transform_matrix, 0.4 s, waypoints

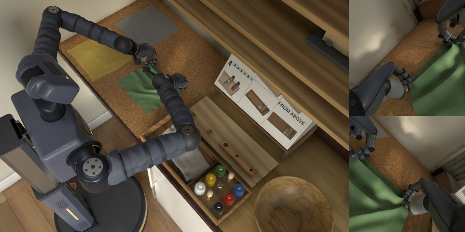R 573 69 14, 5 1 -100, 96 29 5, 0, tips 16 44 121, 23 57 125, 6 55 124, -10 43 56, -22 41 51. L 546 258 20, 5 0 -100, -100 5 -5, 0, tips 15 -44 122, 24 -56 125, 6 -54 124, -10 -43 56, -22 -42 51. Base. Camera 67 -691 1332, 27 42 -87, 84 -55 0
right matrix: -0.290 0.956 0.048 0.573 0.957 0.289 0.014 0.069 -0.001 0.050 -0.999 0.014; gripper: 0.000; thumb: 0.016 0.044 0.121; index: 0.023 0.057 0.125; middle: 0.006 0.055 0.124; ring: -0.010 0.043 0.056; little: -0.022 0.041 0.051
left matrix: -0.051 -0.997 0.054 0.546 -0.999 0.051 0.000 0.258 -0.003 -0.054 -0.999 0.020; gripper: 0.000; thumb: 0.015 -0.044 0.122; index: 0.024 -0.056 0.125; middle: 0.006 -0.054 0.124; ring: -0.010 -0.043 0.056; little: -0.022 -0.042 0.051
base: 0.000 0.000 0.000

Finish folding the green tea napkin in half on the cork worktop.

right matrix: -0.288 0.956 0.058 0.575 0.958 0.288 0.015 0.069 -0.002 0.060 -0.998 0.025; thumb: 0.017 0.058 0.115; index: 0.022 0.049 0.121; middle: 0.006 0.048 0.121; little: -0.021 0.041 0.052
left matrix: -0.051 -0.997 0.054 0.549 -0.999 0.051 0.000 0.259 -0.003 -0.054 -0.999 0.029; thumb: 0.017 -0.058 0.116; index: 0.022 -0.047 0.121; middle: 0.005 -0.048 0.120; ring: -0.010 -0.043 0.055; little: -0.021 -0.041 0.051
